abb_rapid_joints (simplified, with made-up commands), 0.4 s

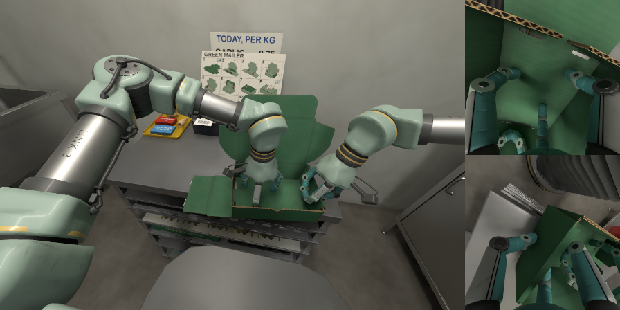R joints 116 40 -122 112 -80 69 121, 433 -144 884, -11 29 -95, -10 95 30, 11, tips 0 -18 145, 4 10 144, -5 10 144. L joints 107 14 -108 105 -102 85 121, 436 4 869, 0 -3 -100, 52 85 -2, 82, tips 0 49 147, 43 -23 147, -43 -24 147. Torso joints 260. Base. Head 11 41. Camera 107 16 1303, 73 15 -66, 20 -98 0
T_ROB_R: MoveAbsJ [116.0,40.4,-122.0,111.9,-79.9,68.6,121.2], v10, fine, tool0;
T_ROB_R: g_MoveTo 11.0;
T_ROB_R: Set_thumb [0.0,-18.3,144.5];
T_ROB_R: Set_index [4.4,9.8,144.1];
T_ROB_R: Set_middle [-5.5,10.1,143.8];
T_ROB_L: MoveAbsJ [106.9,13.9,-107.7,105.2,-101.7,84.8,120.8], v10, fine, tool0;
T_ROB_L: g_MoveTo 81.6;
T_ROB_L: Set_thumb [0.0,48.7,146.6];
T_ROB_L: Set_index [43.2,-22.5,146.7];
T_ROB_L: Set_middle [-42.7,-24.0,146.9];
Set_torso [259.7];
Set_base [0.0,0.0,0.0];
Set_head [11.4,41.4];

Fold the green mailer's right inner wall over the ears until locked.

T_ROB_R: MoveAbsJ [119.9,32.6,-125.3,112.3,-85.0,73.0,127.4], v80, fine, tool0;
T_ROB_R: g_MoveTo 24.1;
T_ROB_R: Set_thumb [0.0,7.4,129.1];
T_ROB_R: Set_index [-23.2,-13.1,114.5];
T_ROB_R: Set_middle [21.6,-12.9,115.7];
T_ROB_L: MoveAbsJ [106.3,13.2,-109.0,105.4,-102.8,84.8,121.7], v20, fine, tool0;
T_ROB_L: g_MoveTo 66.6;
T_ROB_L: Set_thumb [0.0,47.6,146.7];
T_ROB_L: Set_index [42.2,-22.7,147.6];
T_ROB_L: Set_middle [-36.6,-20.1,147.0];
Set_base [0.0,-0.1,0.0];
